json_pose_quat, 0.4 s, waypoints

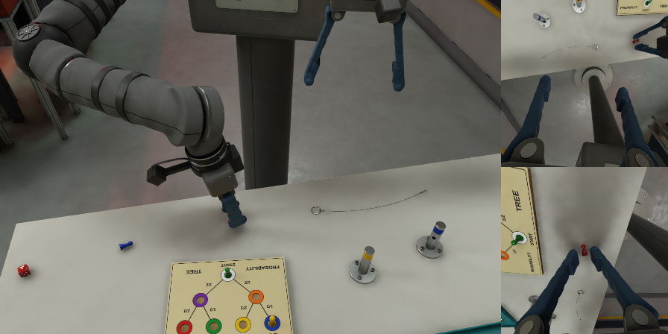R 483 29 32, -10 15 -98, -83 -56 0, 23. L 358 212 265, 0 0 -100, 6 -100 0, 124. Camera 931 179 634, -68 -17 -72, -21 98 -3
{"right": {"position": [0.483, 0.029, 0.032], "rotation": [0.043, -0.878, 0.469, 0.082], "gripper": 0.023}, "left": {"position": [0.358, 0.212, 0.265], "rotation": [0.000, 1.000, 0.029, 0.001], "gripper": 0.124}}

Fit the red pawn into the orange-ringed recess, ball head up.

{"right": {"position": [0.487, 0.024, 0.043], "rotation": [0.160, -0.830, 0.442, 0.302]}, "left": {"rotation": [0.000, 1.000, 0.029, 0.000]}}
